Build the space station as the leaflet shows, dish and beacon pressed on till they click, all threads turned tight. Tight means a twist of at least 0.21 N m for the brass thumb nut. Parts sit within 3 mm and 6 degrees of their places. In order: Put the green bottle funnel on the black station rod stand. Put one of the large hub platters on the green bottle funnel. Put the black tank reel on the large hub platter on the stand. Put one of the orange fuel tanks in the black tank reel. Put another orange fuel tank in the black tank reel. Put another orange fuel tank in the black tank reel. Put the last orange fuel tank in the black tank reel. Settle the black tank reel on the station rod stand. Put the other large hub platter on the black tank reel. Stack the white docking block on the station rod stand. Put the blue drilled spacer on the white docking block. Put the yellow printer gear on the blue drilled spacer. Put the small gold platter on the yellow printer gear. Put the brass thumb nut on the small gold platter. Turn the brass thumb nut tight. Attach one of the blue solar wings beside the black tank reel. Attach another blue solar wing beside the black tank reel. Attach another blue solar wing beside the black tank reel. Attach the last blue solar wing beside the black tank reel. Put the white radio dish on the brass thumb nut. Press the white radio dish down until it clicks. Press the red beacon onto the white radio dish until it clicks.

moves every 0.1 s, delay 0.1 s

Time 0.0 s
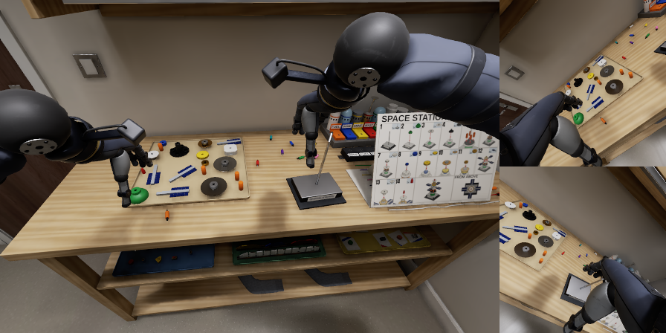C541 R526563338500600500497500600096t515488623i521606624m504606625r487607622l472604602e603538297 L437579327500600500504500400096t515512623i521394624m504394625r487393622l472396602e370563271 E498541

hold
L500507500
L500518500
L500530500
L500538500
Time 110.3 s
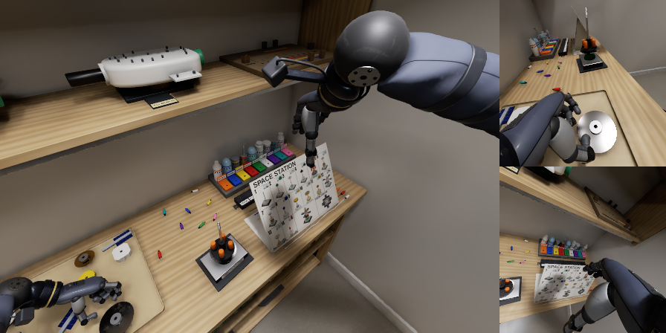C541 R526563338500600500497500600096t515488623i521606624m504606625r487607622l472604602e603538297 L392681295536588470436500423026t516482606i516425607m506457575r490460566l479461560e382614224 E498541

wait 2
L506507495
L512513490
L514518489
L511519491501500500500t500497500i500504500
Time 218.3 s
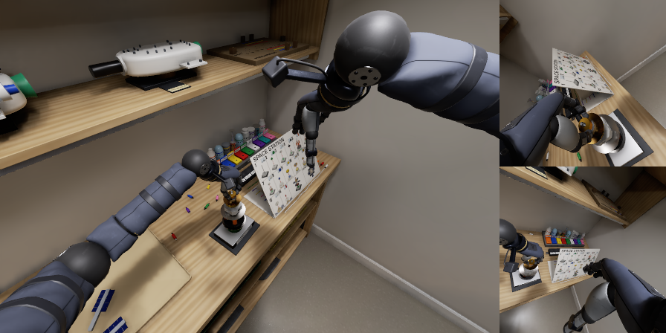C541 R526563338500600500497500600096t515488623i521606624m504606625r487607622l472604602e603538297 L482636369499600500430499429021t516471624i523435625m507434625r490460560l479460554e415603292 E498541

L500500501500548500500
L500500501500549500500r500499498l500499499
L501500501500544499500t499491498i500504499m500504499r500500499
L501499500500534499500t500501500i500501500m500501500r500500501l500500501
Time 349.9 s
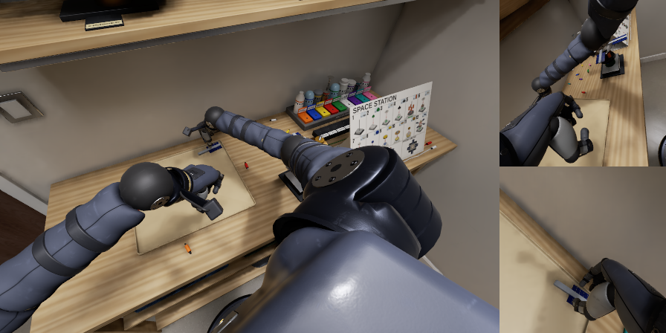C551 R450659408500600500444500583012t515528624i516565625m506543574r490541566l479539559e529602341 L473615313500600500458500409010t518471606i518435608m507457574r490460566l479460559e404585240 E449551

Rt500504499i500496499m500500499r500500499l500500499
Rt500501500i499501500m500501500r500500501l500500501
R500500500m501500500
Rm500500501r500500501l500500501
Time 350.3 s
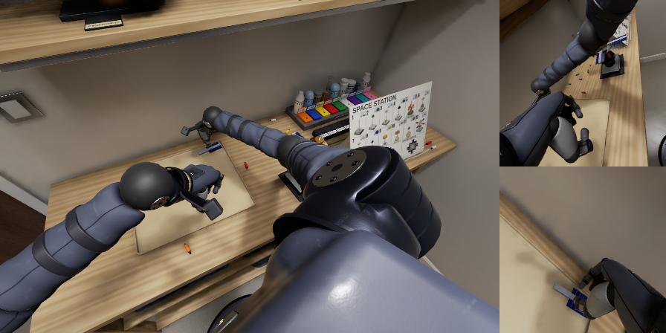C551 R449659409500600500444500583007t515530624i516561625m506544573r490540565l479539559e527602341 L473615313500600500458500409010t518471606i518435608m507457574r490460566l479460559e403585240 E449551

hold
hold
R497507498
R494515496499501500500
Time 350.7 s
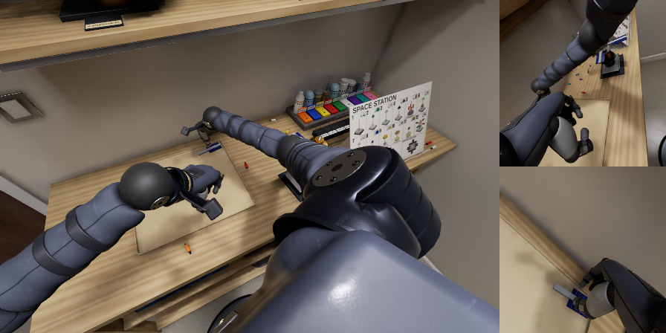C551 R449660409500600500444500583011t515528624i515564625m506544574r490540566l479539560e527602341 L473615313500600500458500409010t518471606i518435608m507457574r490460566l479460559e403585240 E449551

R493519495
R495518496t500505500i500496500
R498516498
R499514499t500505500i501495500
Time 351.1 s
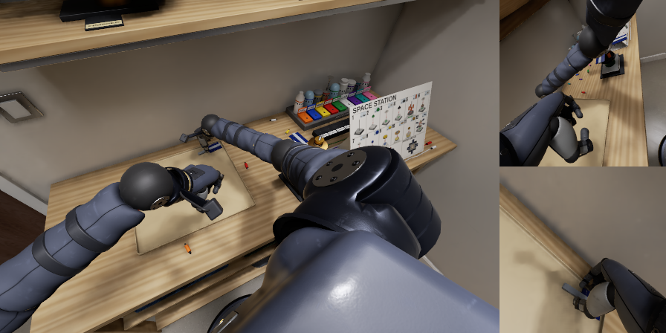C551 R447668407500600499445501584008t515531624i515563625m506544574r490540566l479539560e524604339 L473615313500600500458500409010t518471606i518435608m507457574r490460566l479460559e404585240 E449551

R500508500t500504500i501495500
Rt500504500i501496500
Rt500505500i501495500
Rt500502499i500497499
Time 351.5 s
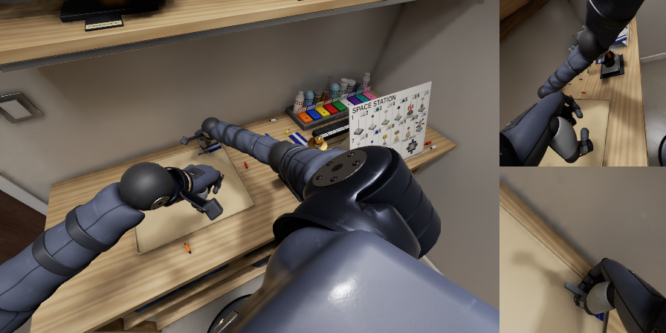C551 R446669408500600500445500584002t515534625i516559626m506544574r490540566l479539560e522605339 L473615313500600500458500409010t518471606i518435608m507457574r490460566l479460559e403585240 E449551

Rt500506498i501493498m500500498r500500498l500500498
Rt500507497i501492497m500500497r500500497l501500497
Rt500508498m500500497r500500497
Rt501507498m500500497r500500497l501501497
Rm500500497r500500497
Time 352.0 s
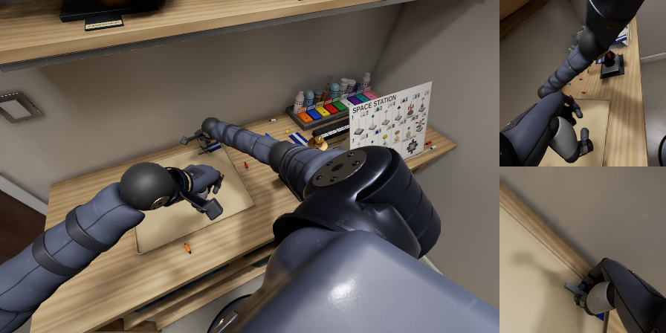C551 R446669408499600500445499584001t515535624i516558626m506544572r490540564l479539557e522605339 L473615313500600500458500409010t518471606i518435608m507457574r490460566l479460559e403585240 E449551

R503502494m500500497r500500497l500500498
R504500490m500500497r500500497l500500498
R505500488
R505500488t500505498i501494498m500500498
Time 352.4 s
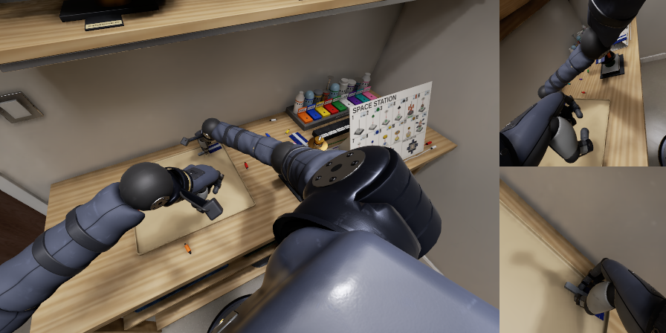C551 R447669406500600500445500584001t515536624i516558626m506544568r490540560l479540554e524606338 L473615313500600500458500409010t518471606i518435608m507457574r490460566l479460559e403585240 E449551

R504500492t500502500i500498500m500500501r500500501
Rt500499500i500501500l500500501
Rt500498500i500502500
Rt500497500i499504500
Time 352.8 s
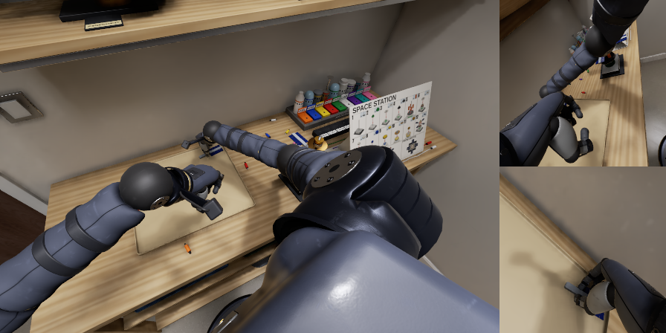C551 R448669402500600500445500584002t515534624i516559626m506544568r490540560l479540554e527607337 L473615313500600500458500409010t518471606i518435608m507457574r490460566l479460559e403585240 E449551

Rt500496500i499505500
Rt500496500i499507500m500500502r500500502l500500502
Ri499506500m500499503
Ri499505500m500499504r500500502
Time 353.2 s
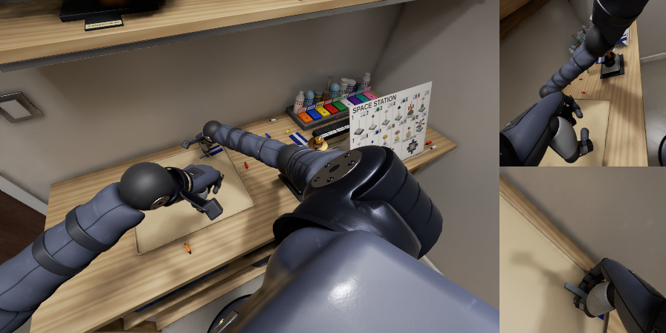C551 R448669402500600500445500584008t515530624i515563625m506544569r490540561l478540555e527607337 L473615313500600500458500409010t518471606i518435608m507457574r490460566l479460559e403585240 E449551

Ri500503500r500500502l500500502
R500499500m500500502r500500502
R500492500r500500502l500500502
R500484500i500499500m500500501r500500502
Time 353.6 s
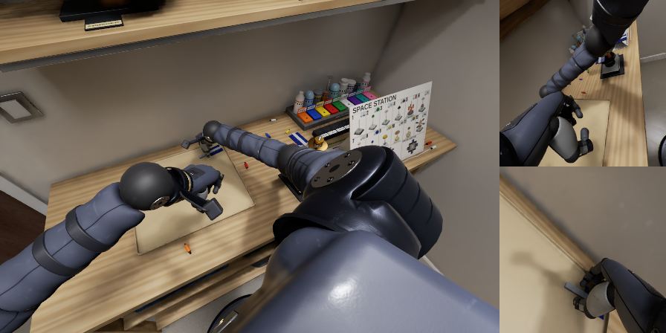C551 R448669402500600499445500584011t515529624i515567625m506543573r490540564l478540557e527607337 L473615313500600500458500409010t518471606i518435608m507457574r490460566l479460559e403585240 E449551

R500478500i500498500l501499502
R500477500
R500479500
R500484500i500499500
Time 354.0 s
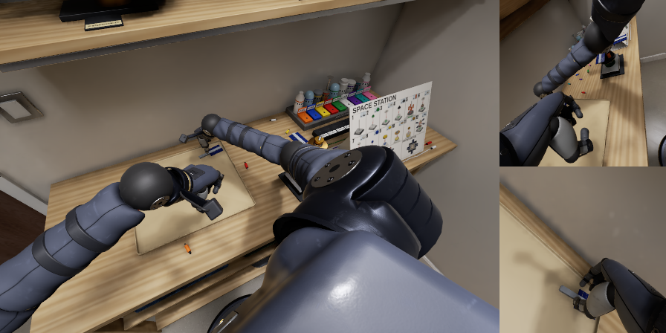C551 R448661402500600500445500584011t515529624i515566625m507543574r490540566l479539560e530605339 L473615313500600500458500409010t518471606i518435608m507457574r490460566l479460559e403585240 E449551

R500491500
hold
hold
hold
